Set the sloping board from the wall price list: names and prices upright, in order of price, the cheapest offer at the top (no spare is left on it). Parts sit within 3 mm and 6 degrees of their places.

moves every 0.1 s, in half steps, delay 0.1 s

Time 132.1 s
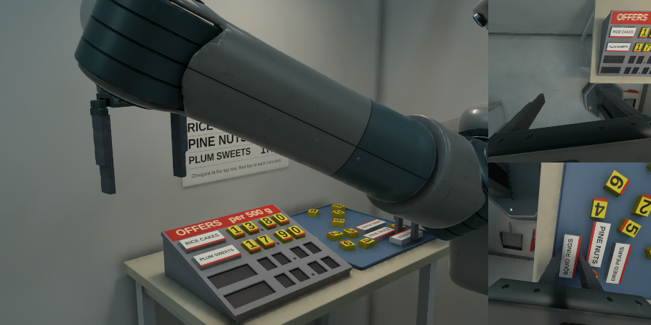C511 R614619573500600500437500578039e697533580 L459544436500600500568500574128e480492355

R451428462500490500500e448460522
R421430440502474502500e407448534
R395444423504450502500e369440543
R380458410506428503500e341442541
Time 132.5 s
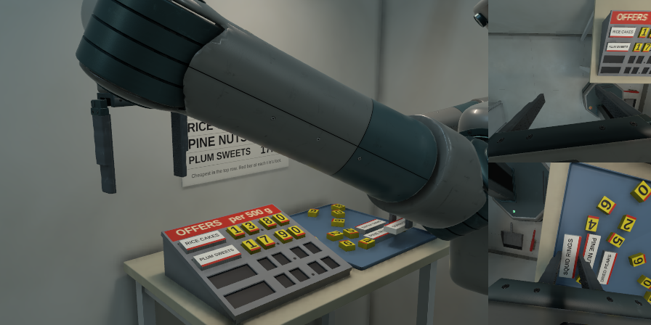C511 R604609566499600501429499570039e686526584 L459544436500600500568500574128e480492355

R372468404508410503500e322446535
R369476401508402503500e311448524
R369480401510398503500
R367482401510398503500
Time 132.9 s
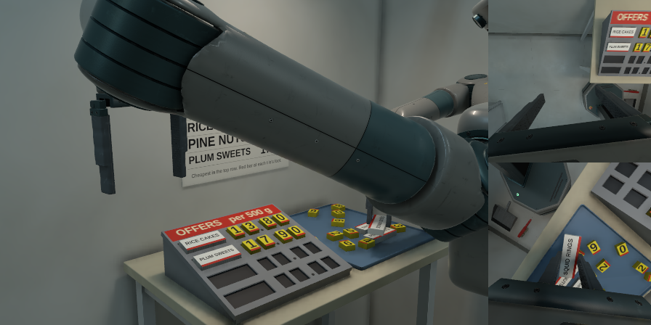C511 R584604551497600505404496527039e657518589 L459544436500600500568500574128e480492355

R367484401512396501500e304464484
R365484401512396499500e305468470
R365484399514396499500e310466456
R365484399516398499500e317472443
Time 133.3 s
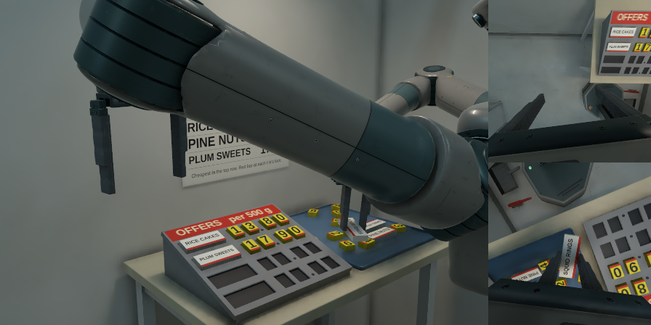C511 R562602536494599509404496472039e627512586 L459544436500600500568500574128e480492355

R367482401516398497500e326476432
R367482401518398496500e335480424
R367482401518398495500e344482415
R369484401520398494500e354486408
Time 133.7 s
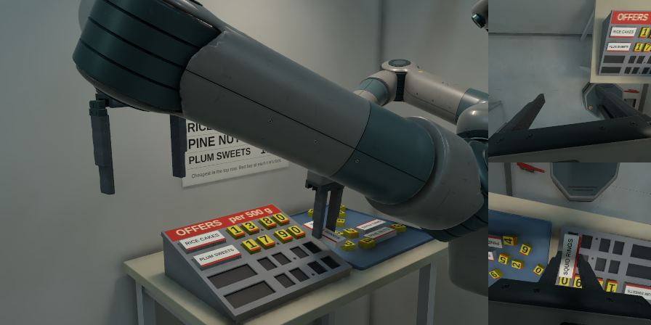C511 R541600521490599514433504425039e600508574 L459544436500600500568500574128e480492355

R367482403519398492500e363490401
R367482403521398492500e371492392
R367484403521398490500e380496390
R365486403523398490500
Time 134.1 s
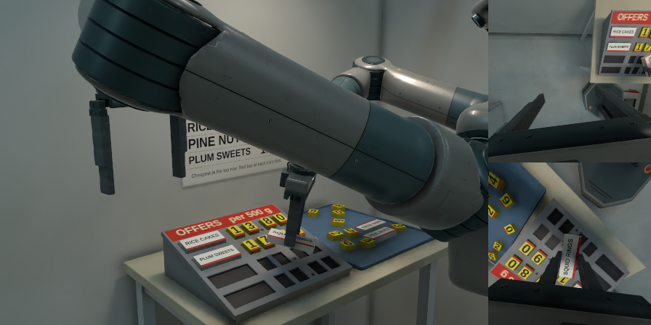C511 R520597506487598518483515403039e578506558 L459544436500600500568500574128e480492355

R368496409523400490500
R373508418525400488500
R390526437525408488500
R413544463521420490500
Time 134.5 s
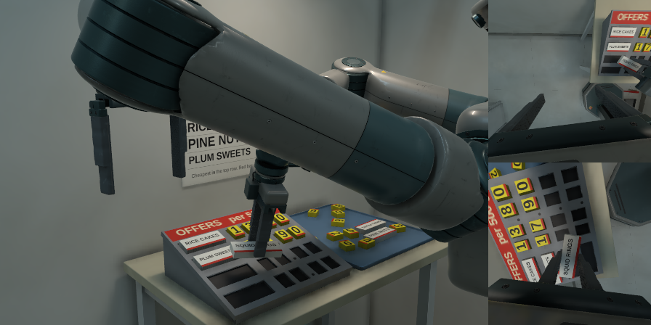C511 R500598493484596522536526411039e563508541 L459544436500600500568500574128e480492355

R441552485515440493500
R466548501
R485534507
R497520506
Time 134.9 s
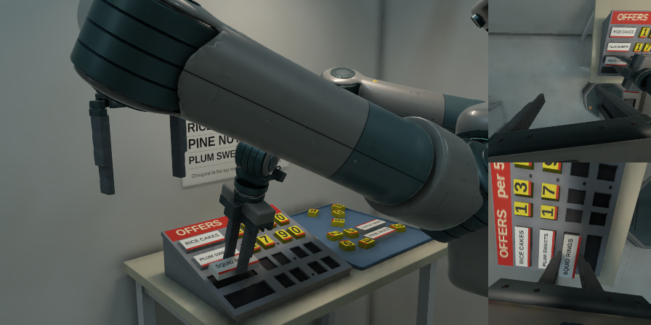C511 R492606491481595524558530424039e558514536 L459544436500600500568500574128e480492355

hold
hold
hold
hold
hold
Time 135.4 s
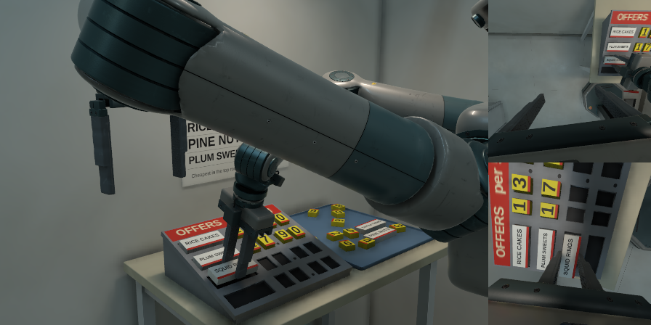C511 R491607491481595524559530425039e558515536 L459544436500600500568500574128e480492355

hold
R502500502502500500500
R502504504
R502508506
R502512506502500500500
R500512504
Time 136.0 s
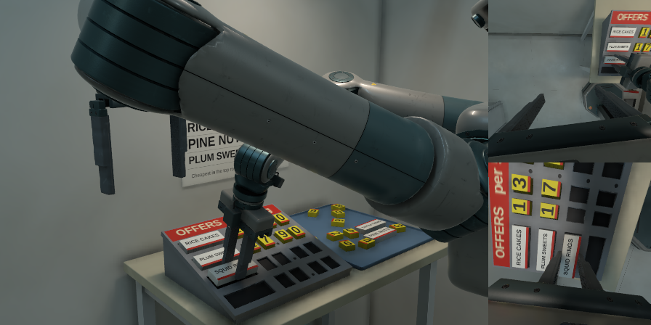C511 R491609492481595524559531425039e558516536 L459544436500600500568500574128e480492355

R500514504
R500512504
hold
hold
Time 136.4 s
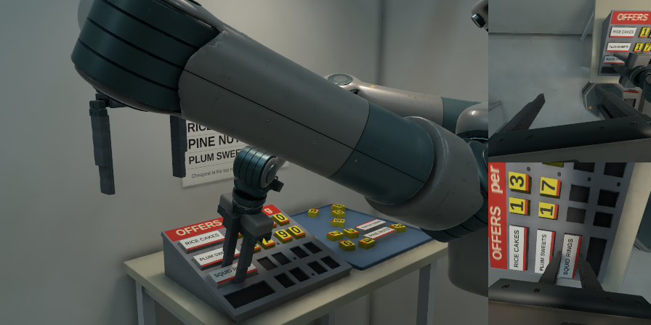C511 R491611492481595525559531425039e557517535 L459544436500600500568500574128e480492355

hold
hold
R502500500500500500510
R502500500500500500508
hold
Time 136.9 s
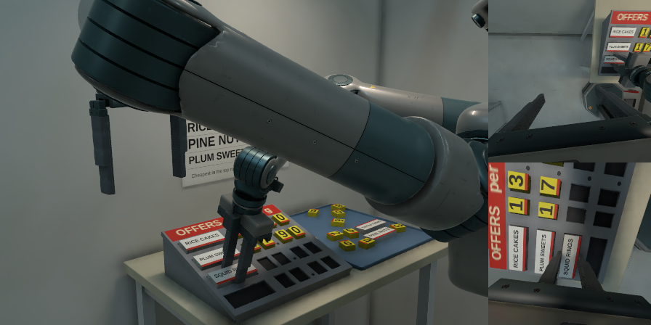C511 R491611492481595524559531425049e557517536 L459544436500600500568500574128e480492355

hold
hold
R506488499
R510472497
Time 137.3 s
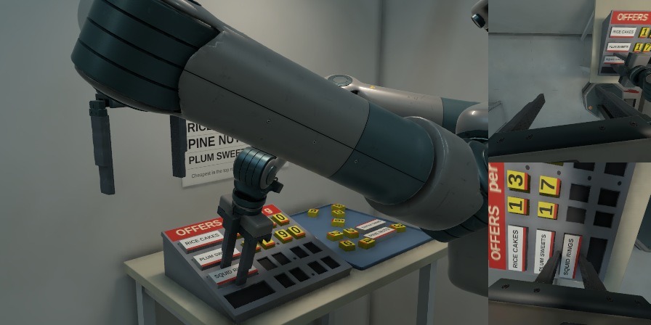C511 R491611492481595525559531425047e557517536 L459544436500600500568500574128e480492355

R523458506498512502500
R540448525492528505500
R563448555487552509500
R581452583481574514500e574464592
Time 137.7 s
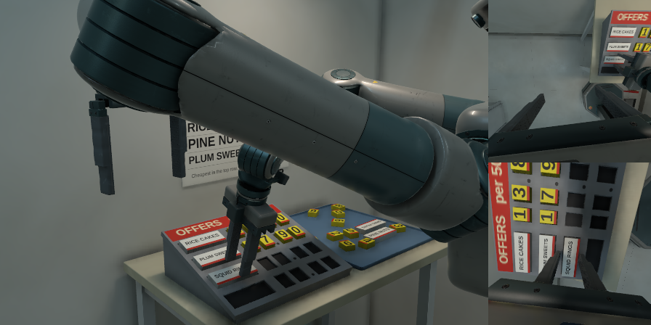C511 R494605494482595524552531420047e559514538 L459544436500600500568500574128e480492355

R595462606477590516500e591472609
R600470618475600516500e606478616
R603478624473604514500
R603482626475606514500
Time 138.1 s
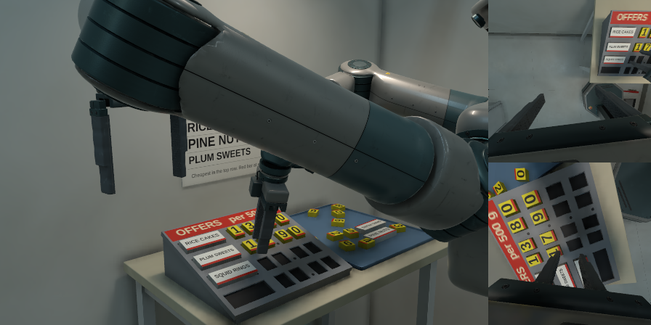C511 R510599512484597520500521402047e577508558 L459544436500600500568500573128e480492355

R603484626475606512500
R605484626477606512500
R605484626479606510500e636504585
R605484626479606508500e639502575
